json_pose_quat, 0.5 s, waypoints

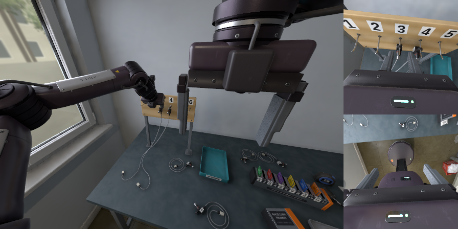R 308 -15 586, -1 -1 -100, 0 -100 1, 110. L 713 246 424, 71 -1 -71, -1 -100 1, 34. Base. Camera 144 25 697, 85 21 -48, 25 -97 0
{"right": {"position": [0.308, -0.015, 0.586], "rotation": [0.003, 1.000, 0.000, -0.003], "gripper": 0.110}, "left": {"position": [0.713, 0.246, 0.424], "rotation": [0.004, 0.923, -0.002, 0.384], "gripper": 0.034}, "base": [0.000, 0.000, 0.000]}

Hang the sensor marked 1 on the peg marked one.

{"right": {"position": [0.307, -0.016, 0.586], "rotation": [0.002, 1.000, 0.000, -0.003]}, "left": {"position": [0.713, 0.250, 0.424], "rotation": [0.000, 0.925, 0.001, 0.380]}}
